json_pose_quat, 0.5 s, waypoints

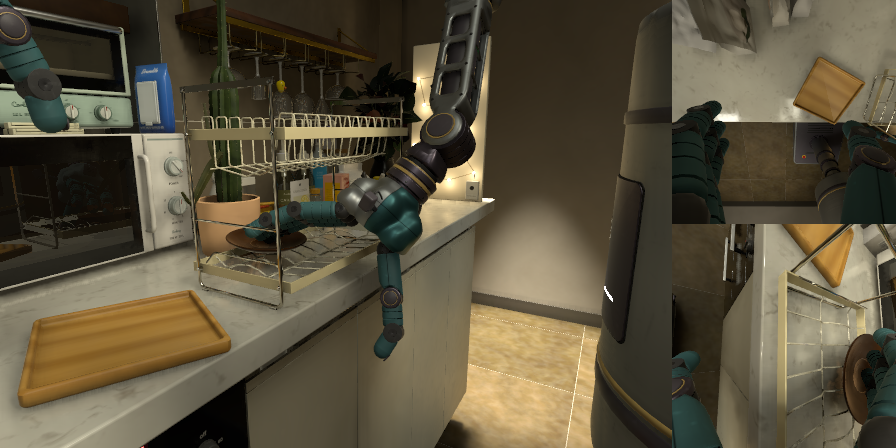R 596 -72 -11, 50 46 -73, 83 1 56, 202, tips 0 -149 209, 37 148 215, 0 148 215, -37 148 215. L 683 387 287, 0 0 -100, 0 -100 0, 202, tips 0 120 232, 37 -117 234, 0 -117 234, -37 -117 234. Camera 186 486 256, 53 -82 -21, -84 -54 -2
{"right": {"position": [0.596, -0.072, -0.011], "rotation": [0.042, 0.603, 0.710, 0.362], "gripper": 0.202, "thumb": [0.000, -0.149, 0.209], "index": [0.037, 0.148, 0.215], "middle": [0.000, 0.148, 0.215], "ring": [-0.037, 0.148, 0.215]}, "left": {"position": [0.683, 0.387, 0.287], "rotation": [0.001, 1.000, 0.000, -0.001], "gripper": 0.202, "thumb": [0.000, 0.120, 0.232], "index": [0.037, -0.117, 0.234], "middle": [0.000, -0.117, 0.234], "ring": [-0.037, -0.117, 0.234]}}

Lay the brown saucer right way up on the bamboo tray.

{"right": {"position": [0.596, -0.072, -0.025], "thumb": [0.000, -0.150, 0.209], "index": [0.037, 0.149, 0.215], "middle": [0.000, 0.149, 0.215], "ring": [-0.037, 0.149, 0.215]}, "left": {"rotation": [0.000, 1.000, 0.000, -0.001]}}
